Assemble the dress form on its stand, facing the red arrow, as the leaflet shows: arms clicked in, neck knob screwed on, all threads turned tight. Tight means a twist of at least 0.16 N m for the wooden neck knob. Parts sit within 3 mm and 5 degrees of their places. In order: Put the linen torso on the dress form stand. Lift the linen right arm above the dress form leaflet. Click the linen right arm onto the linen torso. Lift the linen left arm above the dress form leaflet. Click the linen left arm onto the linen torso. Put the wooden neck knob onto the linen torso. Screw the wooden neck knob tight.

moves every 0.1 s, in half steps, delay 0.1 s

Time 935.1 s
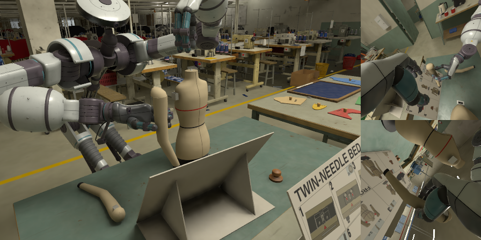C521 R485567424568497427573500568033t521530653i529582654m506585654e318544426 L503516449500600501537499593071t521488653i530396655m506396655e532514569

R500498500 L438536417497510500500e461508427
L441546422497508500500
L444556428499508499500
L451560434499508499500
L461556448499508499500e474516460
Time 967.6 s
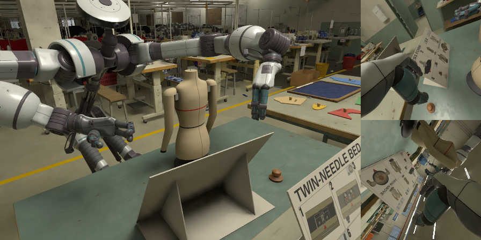C521 R450578420554497416584499554071t522512653i530603654m506603654e299522439 L572579459499600501528500596058t521481653i530403655m505403654e542529586

L551600492498450496500
L546600491500450497500
L543604491499450499500e503524503
L543602491499450499500e500516494
L541600494500454497500e496516486
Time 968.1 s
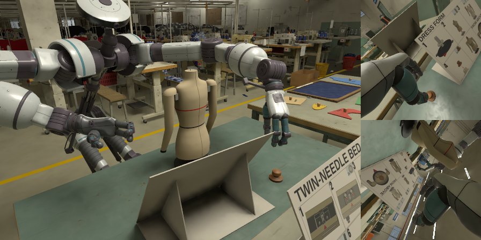C521 R450579420554497416584499554071t522512653i530603654m506603654e299522439 L585605457499600500482499598058t521481653i530403655m505403654e543535587

L536596493500456497500e492514479
L528586493500464497500e490514478
L518572495500474497500e492514479
L508552497500486497500
L504534498500494497500
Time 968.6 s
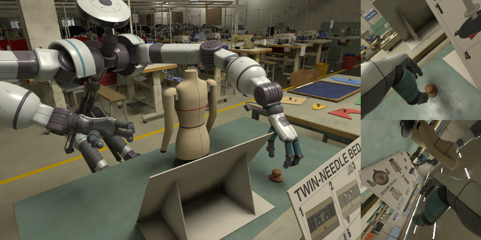C521 R450578420554497416584499554071t522512653i530603654m506603654e299522439 L592625456499600500455499589058t521481653i530403655m505403654e541539581

L500516500
hold
hold
hold
L499506499t500499500i500502499m500501500
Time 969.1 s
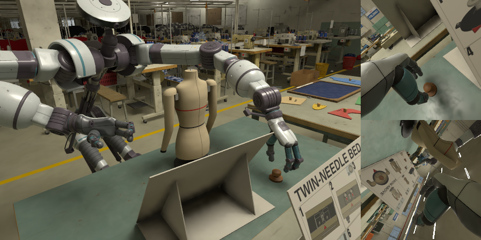C521 R450578420554497416584499554071t522512653i530603654m506603654e299522439 L592627456500600500455500589058t521481653i530403655m505403654e541540581

L496512499t500496500i500505499m500504500
L493522499499500501500t500495500i500505500m501505500
L490528499i500504500m500505500
L492534500t500497500i500504500m500505500
L497534500t500497500i500505500m500505500
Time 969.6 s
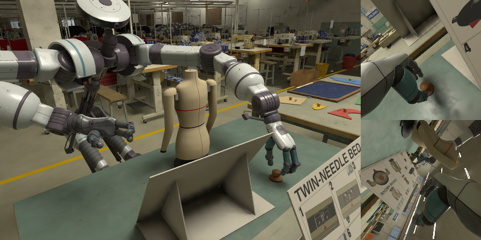C521 R450578420554497416584499554071t522512653i530603654m506603654e299522439 L591632456500600500455500589047t522476653i530409654m506409654e541543581

L500526500t500497500m500505500
L499516499t500497500i500504500m500504500
L499508499t500497500i500504500m500504500
Lt500497500i500504500m500504500
L500500500t500496500i500504500m500504500
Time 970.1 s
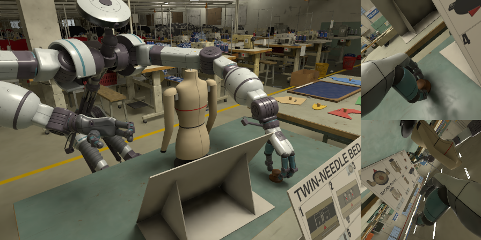C521 R450578420554497416584499554071t522512653i530603654m506603654e299522439 L591636456500600500455500589036t522472653i530416654m506416654e540546580

Lt500496500i500504500m500504500e500492497
Lt500496500i500504500m500504500
Lt500496500i500504500m500504500
Lt500501500i500499500m500505500
Li500499500m500505500
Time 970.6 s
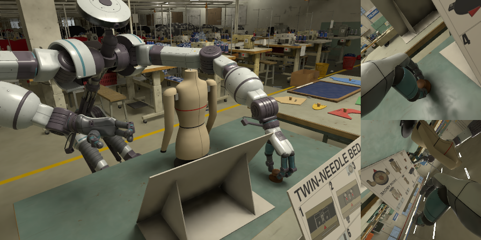C521 R450578420554497416584499554071t522512653i530603654m506603654e299522439 L590636455500600500455500589028t522469653i530420655m506422655e540545580

Lt500491498i500506498m500501499
Lt501479495i500513497m500503498
Lt501481496i500511497
Lt502481496i499512497m501505498
Lt502478494i499514495m501507497
